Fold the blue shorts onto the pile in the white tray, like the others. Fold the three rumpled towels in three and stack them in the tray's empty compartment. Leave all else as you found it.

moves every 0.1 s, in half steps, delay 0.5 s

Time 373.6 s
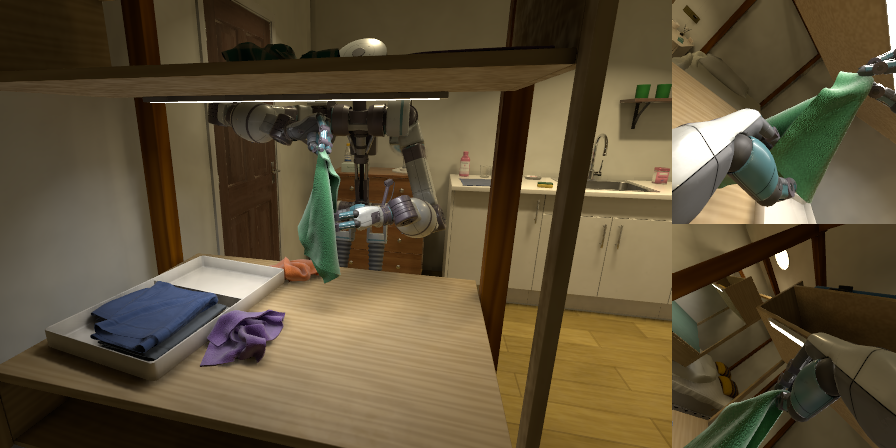C516 R490524523524557422556426463000t520545652i530564655m506563655e383495656 L493575536403511521521500598031t522469653i530418655m506416654e601608647

Lt500496500i500506500m500505500
Lt500496500m500505500
Lt499496500i500505500m500505500
Lt499495500i500506499m500505500
Lt500495500m500505500
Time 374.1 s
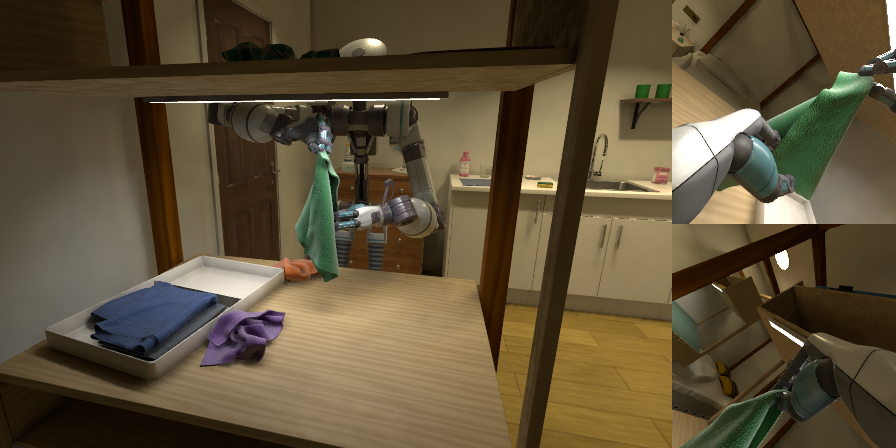C516 R490524523524557422556426463000t520545652i530564655m506563655e383495656 L493575536403511521521500598017t522463653i530428655m506424655e601608647

Lt500494500m500506500
Lt500496499m500506499
Lt501489497i499508497m500504498
Lt502477492i499517494m501507496
Lt504466486i498524489m501510494
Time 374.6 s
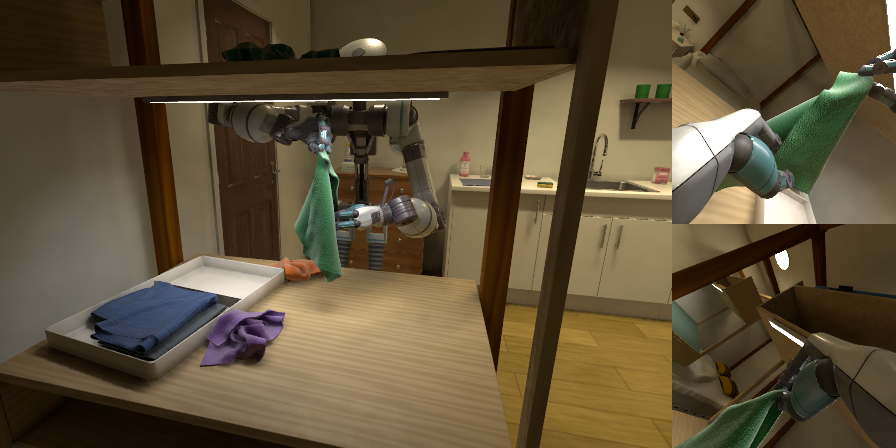C516 R490524523524557422556426463000t520545652i530564655m506563655e383495656 L493575536403511521521500598004t521458653i530436655m506432655e601608647

Lt504464485i498525489m501511494
hold
hold
hold
hold
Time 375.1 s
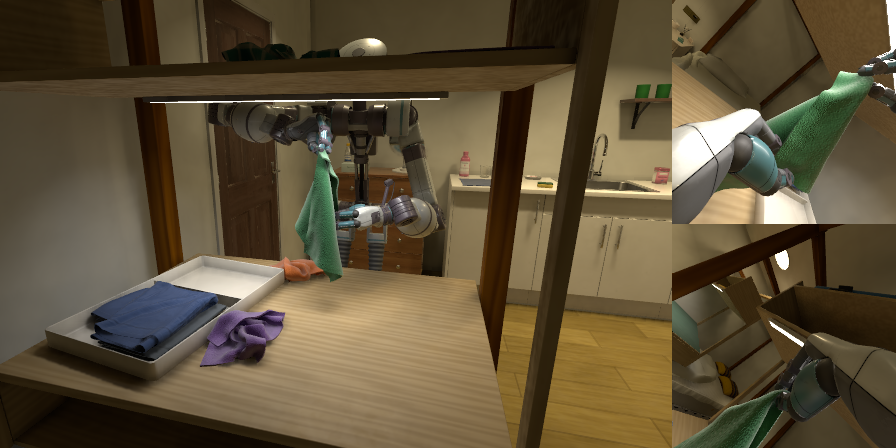C516 R490524523524557422556426463000t520545652i530564655m506563655e383495656 L493575536403511521521500598000t522456654i530437655m506437654e601608647

hold
hold
hold
hold
hold
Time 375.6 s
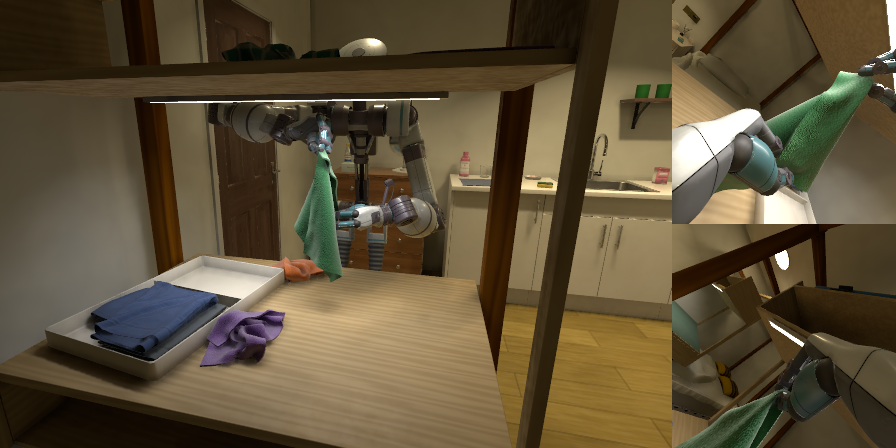C516 R490524523524557422556426463000t520545652i530564655m506563655e383495656 L493575536403511521521500598000t521456654i531438655m506438654e601608647

hold
hold
hold
Re496522501
Re494544503
Re494554503
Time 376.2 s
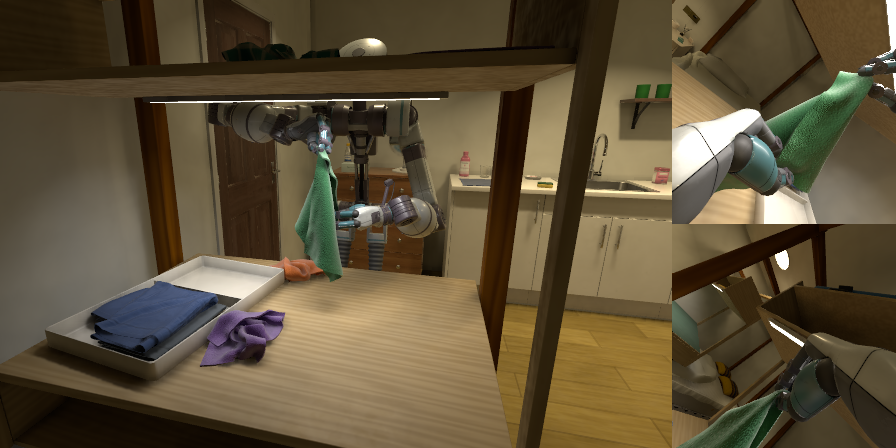C516 R490524523524557422556426463000t520545652i530564655m506563655e383495656 L493575536403511521521500598000t521456654i531438655m506438654e601608647

Re497552503
Re498552504
Re500552503
Re501552501
Re501552501
Re504550502
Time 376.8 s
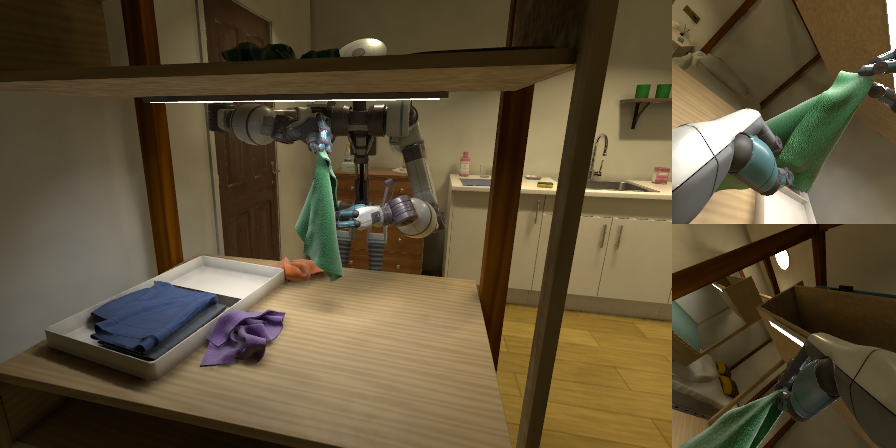C516 R490524523524557422556426463000t520545652i530564655m506563655e382501656 L493575536403511521521500598000t521456654i531438655m506438654e602608647

Re506550503
Re507552502
Re508554500
Re511556500
Re513556502
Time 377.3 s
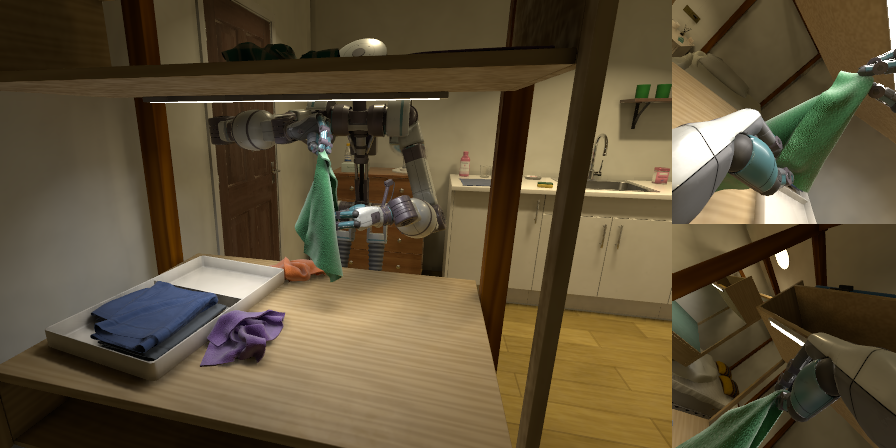C516 R490524523524558422556426463000t520545652i530564655m506563655e382516657 L493575536403511521521499598000t521456654i531438655m506438654e602608647

Re515560502
Re520566501
Re525570501
Re530572500
Re535576500
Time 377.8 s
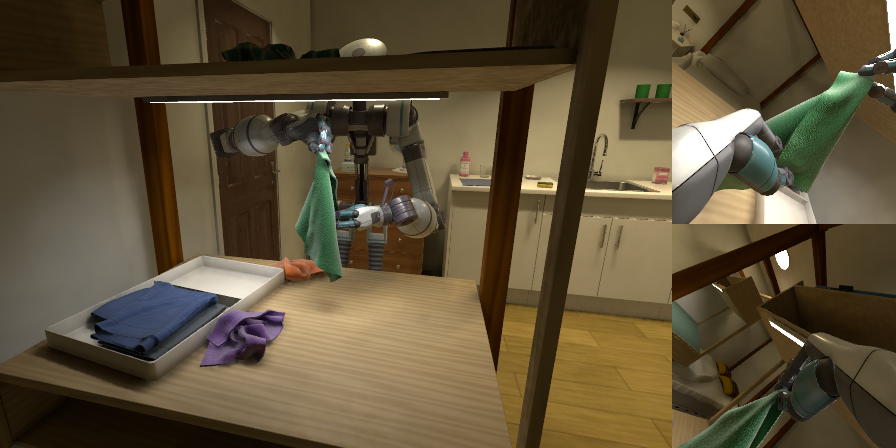C516 R490524523524557422556426463000t520545652i530564655m506563655e384527657 L493575536403511521521500598000t521456654i531438655m506438654e602608647

Re543582499
R500498500e552584498
Re561588495
Re571590494
R500502500e570578496
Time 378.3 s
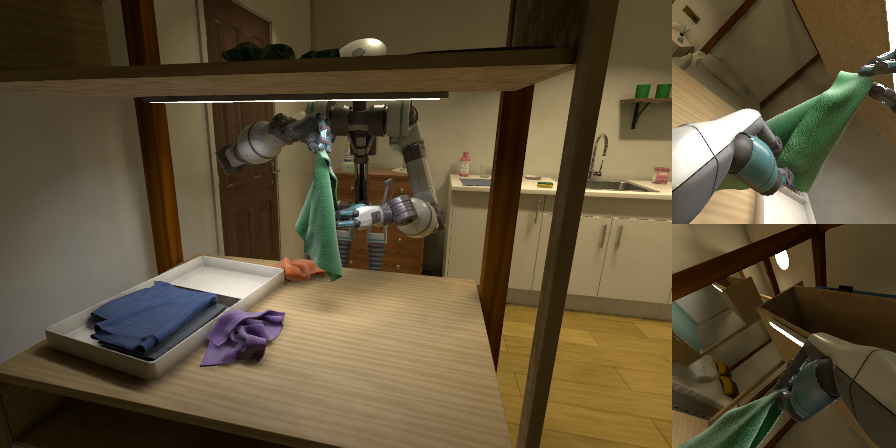C516 R490524523524557422556426463000t520545652i530564655m506563655e390543657 L493575536403511521521500598000t521456654i531438655m506438654e602608647

Re544544498
hold
hold
hold
hold
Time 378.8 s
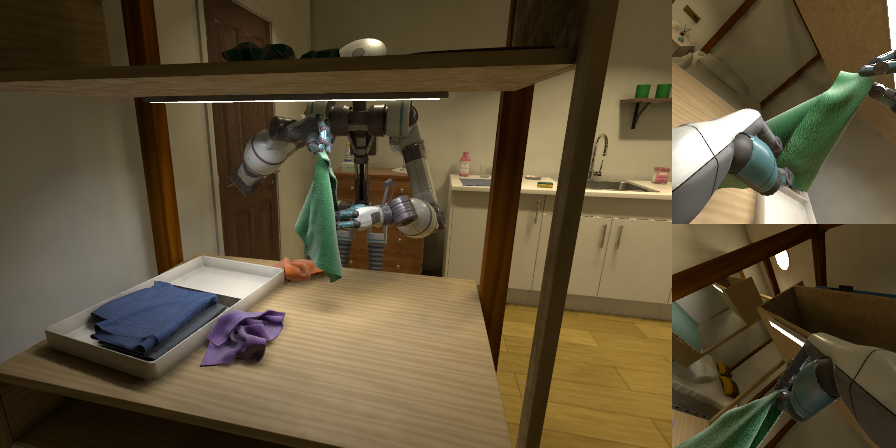C516 R490524523525558422556426463000t520545652i530564655m506563655e403564656 L493576536403511521521499598000t521456654i531438655m506438654e602608647

hold
hold
hold
hold
R496500504506510500500 L514486498498500489500
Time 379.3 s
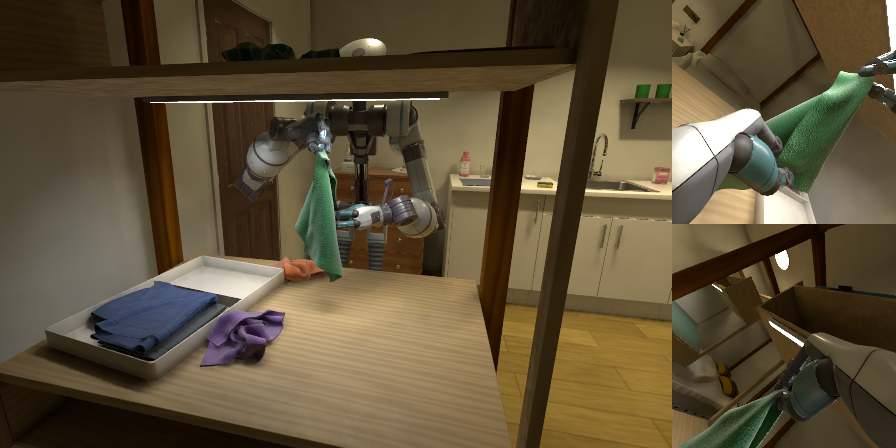C516 R489524523524557422555426463000t520545652i530564655m506563655e409570656 L493575536403511521521500598000t521456654i531438655m506438654e601608647

R491502508514522501500 L531474496494502476500
R492500512517526501500 L541462492491502470500
R491500514517528501500 L540468493493502471500
R487504512517528501500 L536468494493502471500
R485502511517528501500 L534468496494504470500
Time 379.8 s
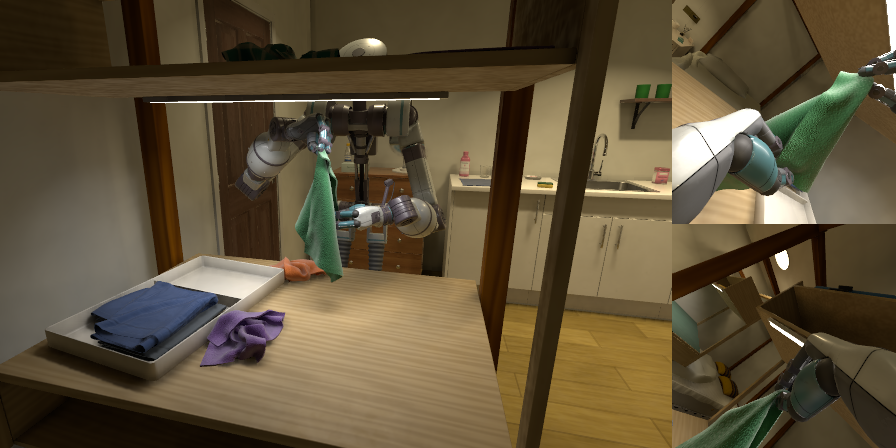C516 R489524523524558422555426462000t520545652i530564655m506563655e409570656 L493575536403512521521499598000t521456654i531438655m506438654e601608647

R485500511517528501500 L533466494494504470500
R488500511518528502500 L536468494493502471500
R488500511518528502500 L536468494491502470500
R488500511517528501500 L536466494491504470500
R488502511517526501500 L530466494493504471500
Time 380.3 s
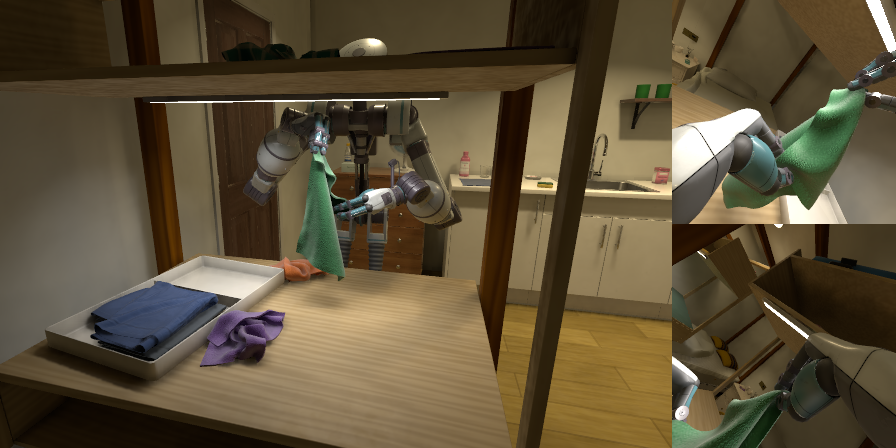C516 R486525527505570428543434438000t520545652i530563655m506563655e419575653 L504567534411540520522500597000t521456654i531438655m506438654e616596636

R488502508518522499500 L524466494491504473500
R490500507516518496500 L514464492487504471500
R488502508514514495500 L507462493484506474500
R488502508513510493500 L505462493483508475500
R490500507512510492500 L502460493483508475500
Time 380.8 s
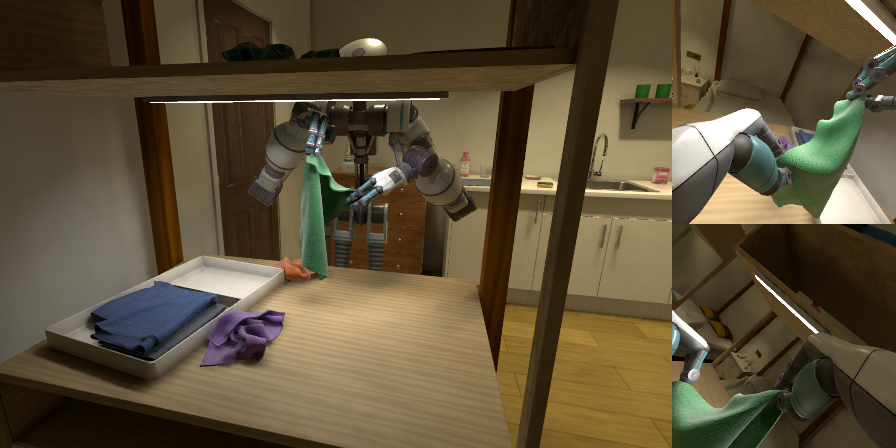C516 R482526530490579439527443422000t519545652i530563655m506563655e424574648 L513561533423561519525501597000t521456654i531438655m506438654e624586628

R490500507510510493500 L502458493481508474500
R490502507512510495500 L502462493483508475500
R487500507513512493500 L505462493483506475500
R490500507512512492500 L502462493483506475500
R490502507512510492500e500486489 L502462493483508475500
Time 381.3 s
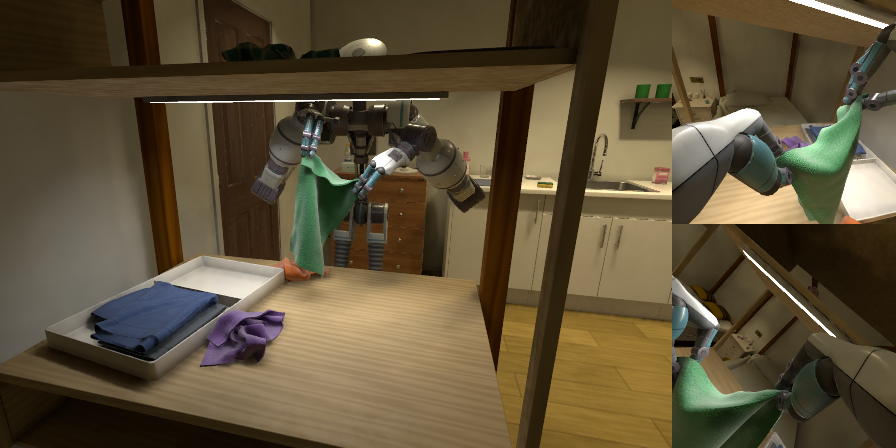C516 R479527532487587453513454412000t519545652i530563655m506563655e429571642 L517551531442581512531508595000t521456654i531438655m506438654e627572617

R490502507513510493500e489480491 L502464493483508475500
R487500507513510493500e483474491 L503462494483506475500
R487500507512510492500e486476491 L502462493483506475500
R487504507512510492500e493484493 L503466494483508475500
R488502505512510492500 L503466494483508475500
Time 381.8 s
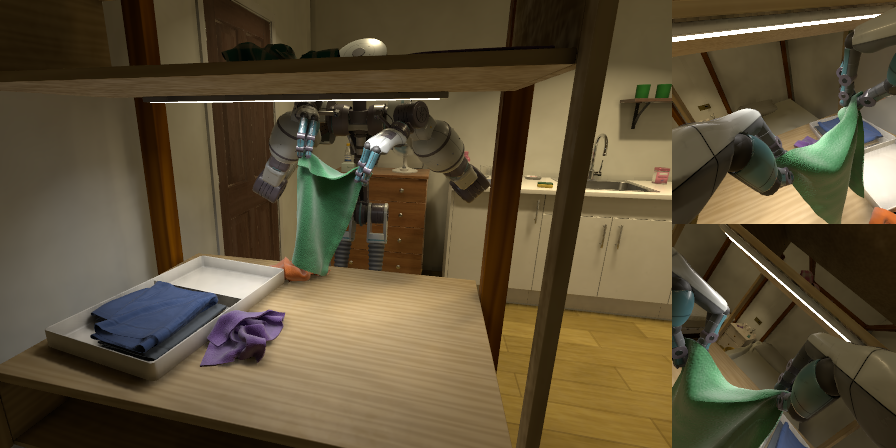C516 R476527535489592463502463407000t519545652i530563655m506563655e431569640 L518542528463593501539515591000t521456654i531438655m506438654e626560608

R490498507512510492500 L503462494483508475500
R490502507513510493500 L503468494484506477500
L502480496489504485500
Ri498476489
L500500500
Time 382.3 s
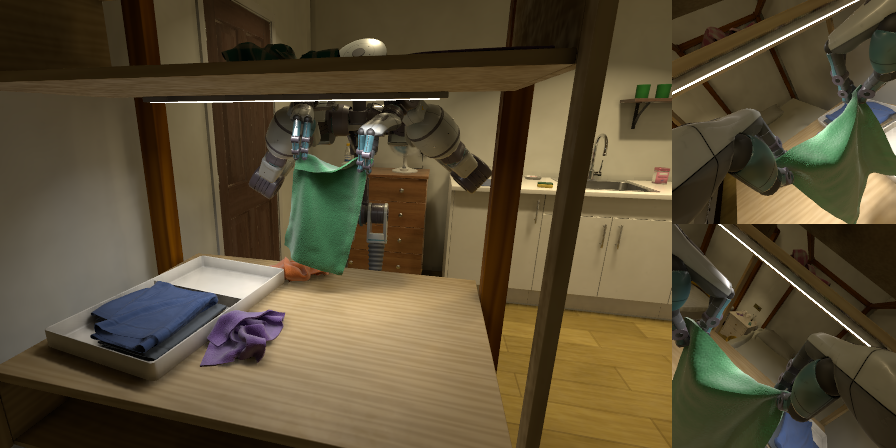C516 R473528537492596474491473404000t519545652i530563655m506563655e428564638 L520533526484598487549519585000t521456654i531438655m506438654e625549602

hold
hold
Rt506533487
hold
hold
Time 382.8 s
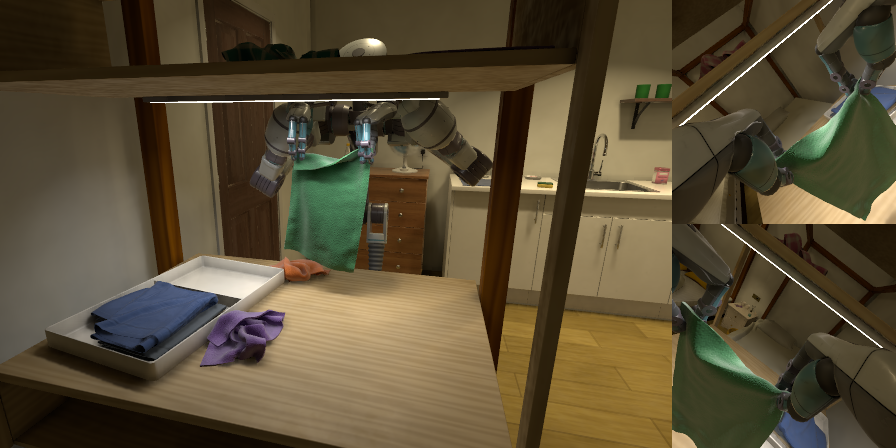C516 R471528538494598480486479403000t519544653i531563655m506563655e429563637 L521529525495598480554520582000t521456654i531438655m506438654e624545599

hold
hold
hold
hold
hold
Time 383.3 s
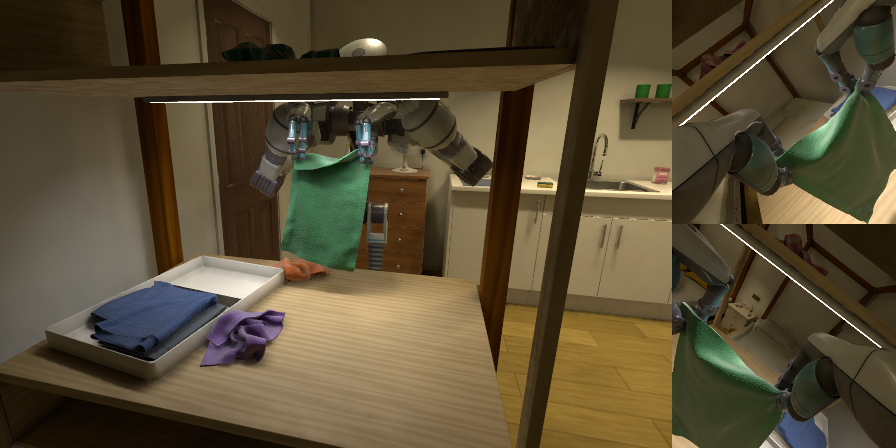C516 R471528538494598479486479403000t519545653i531563655m506563655e429562636 L521528525494598480553520582000t521456654i531438655m506438654e624544599

hold
hold
hold
hold
hold
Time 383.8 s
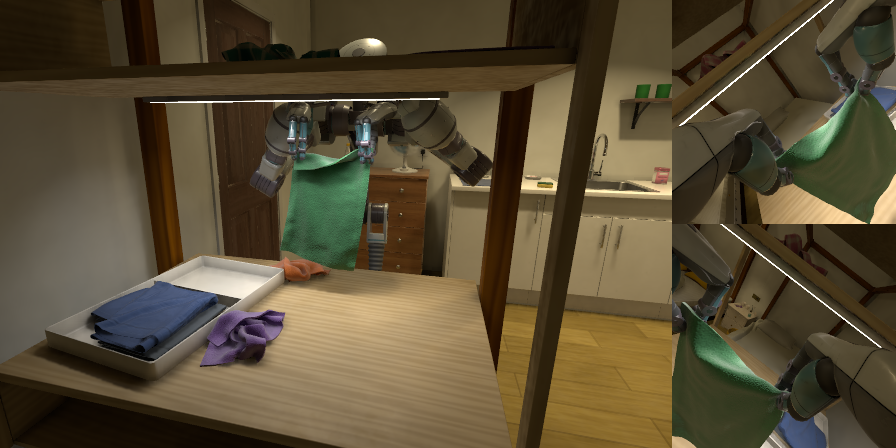C516 R471528538494598479486479403000t519545653i531563655m506563655e429562636 L521528525494598480553520582000t521456654i531438655m506438654e623544599

hold
hold
hold
hold
hold
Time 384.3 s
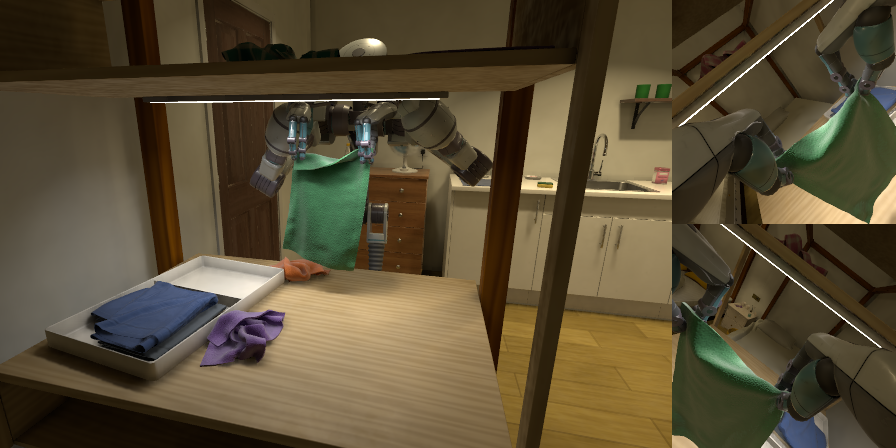C516 R471528538494598479486479403000t519545653i531563655m506563655e429562636 L521528525494598480553520582000t521456654i531438655m506438654e623544599

hold
hold
hold
hold
hold
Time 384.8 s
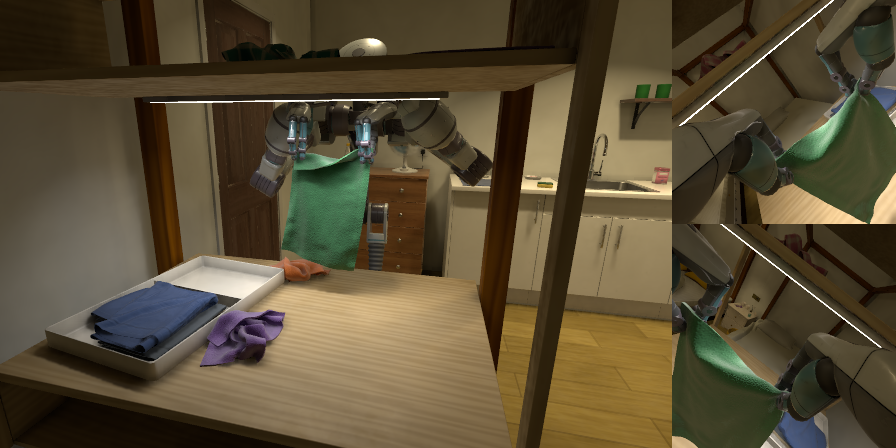C516 R471528538494598479486479403000t519545653i531563655m506563655e429562636 L521528525494598480553520582000t521456654i531438655m506438654e623544599

hold
hold
hold
hold
hold
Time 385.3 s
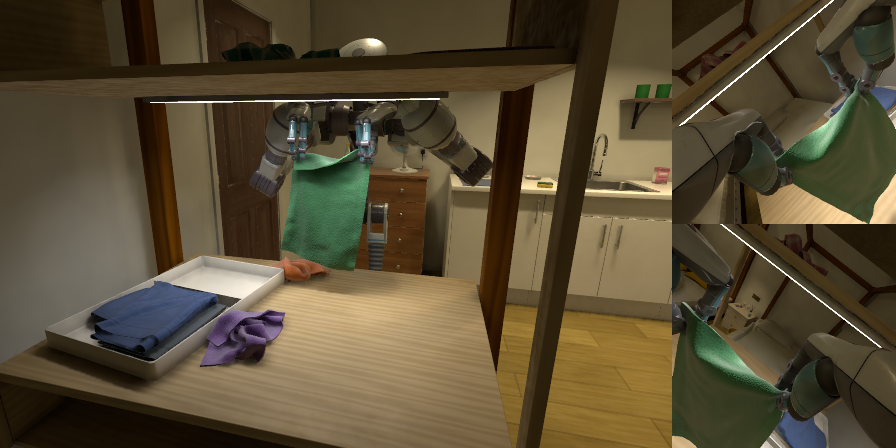C516 R471528538494598479486479403000t519545653i531563655m506563655e429562636 L521528525494598480553520582000t521456654i531438655m506438654e623544599

hold
hold
hold
hold
hold
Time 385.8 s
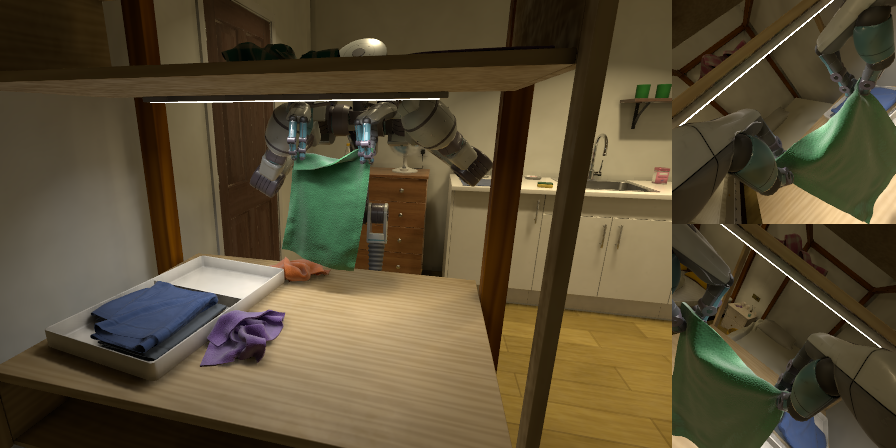C516 R471528538494598479486479403000t519545653i531563655m506563655e429562636 L521528525494598480553520582000t521456654i531438655m506438654e623544599

hold
hold
hold
hold
hold
